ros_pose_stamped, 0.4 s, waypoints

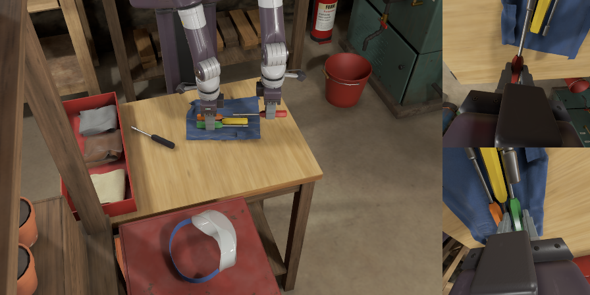R 493 -35 824, -1 0 -100, 97 -26 -1, 28. L 552 147 880, -1 0 -100, -97 24 1, 22. Base. Camera 1555 -219 1874, -66 14 -74, 23 97 -3
right_pose: {position: {x: 0.4929, y: -0.0351, z: 0.8241}, orientation: {x: -0.794, y: -0.608, z: 0.005, w: 0.004}}
right_gripper: {position: 0.0275}
left_pose: {position: {x: 0.5521, y: 0.1468, z: 0.8800}, orientation: {x: 0.618, y: -0.786, z: -0.001, w: 0.004}}
left_gripper: {position: 0.0215}
base: {forward: 0.0000, left: 0.0000, turn_left: 0.000}

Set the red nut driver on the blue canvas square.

right_pose: {position: {x: 0.4938, y: -0.0361, z: 0.8430}, orientation: {x: -0.794, y: -0.608, z: 0.004, w: 0.003}}
right_gripper: {position: 0.0305}
left_pose: {position: {x: 0.5521, y: 0.1469, z: 0.8801}, orientation: {x: 0.618, y: -0.786, z: -0.001, w: 0.004}}
left_gripper: {position: 0.0000}
